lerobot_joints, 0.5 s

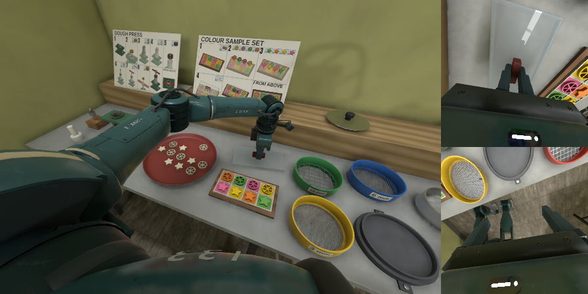R joints -15 123 28 131 -60 77 -130, 316 -271 221, 0 0 -100, 0 -100 0, 110. L joints 83 20 -93 63 -94 82 -27, 575 134 32, -1 1 -100, -94 -34 0, 16. Torso joints 369. Base. Head 30 42. Camera 102 41 484, 65 37 -67, 49 -87 0
{"right_j1.pos": -15.4, "right_j2.pos": 122.6, "right_j3.pos": 28.1, "right_j4.pos": 131.1, "right_j5.pos": -59.8, "right_j6.pos": 76.7, "right_j7.pos": -130.0, "right_grip.pos": 100, "left_j1.pos": 82.8, "left_j2.pos": 20.4, "left_j3.pos": -93.5, "left_j4.pos": 62.7, "left_j5.pos": -93.7, "left_j6.pos": 82.3, "left_j7.pos": -27.1, "left_grip.pos": 14, "t1.pos": 369.2, "forward.pos": 0.0, "left.pos": 0.0, "turn_left.pos": 0.0, "pan.pos": 29.7, "tilt.pos": 42.0}

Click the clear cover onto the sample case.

{"right_j1.pos": -15.3, "right_j2.pos": 122.5, "right_j3.pos": 28.1, "right_j4.pos": 131.2, "right_j5.pos": -59.8, "right_j6.pos": 76.7, "right_j7.pos": -130.0, "right_grip.pos": 100, "left_j1.pos": 86.4, "left_j2.pos": 22.2, "left_j3.pos": -92.1, "left_j4.pos": 66.8, "left_j5.pos": -92.0, "left_j6.pos": 86.3, "left_j7.pos": -25.1, "left_grip.pos": 7, "t1.pos": 369.2, "forward.pos": -0.1, "left.pos": 0.2, "turn_left.pos": 0.0, "pan.pos": 29.6, "tilt.pos": 42.0}
